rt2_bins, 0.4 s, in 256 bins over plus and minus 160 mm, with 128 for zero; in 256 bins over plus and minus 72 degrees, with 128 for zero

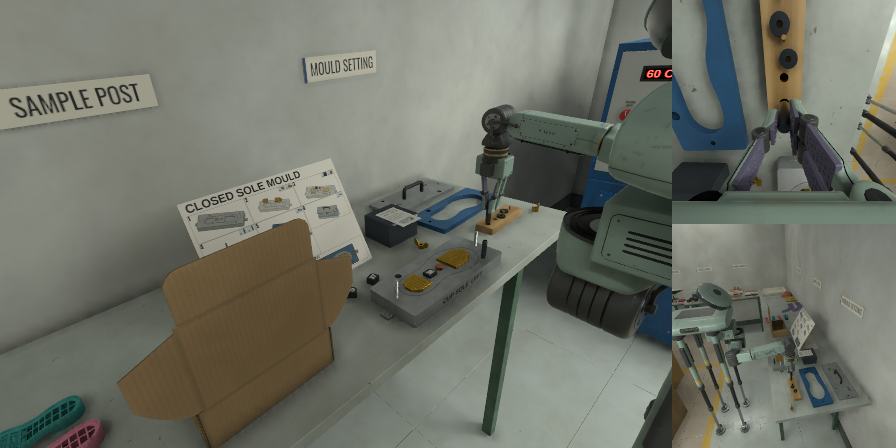R 609 -364 85, 0 0 -100, -100 -1 0, 14. Base. Camera 116 555 531, 73 -52 -44, -62 -78 -9

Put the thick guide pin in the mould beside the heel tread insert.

0 129 163 158 128 128 130 240 128 128 128
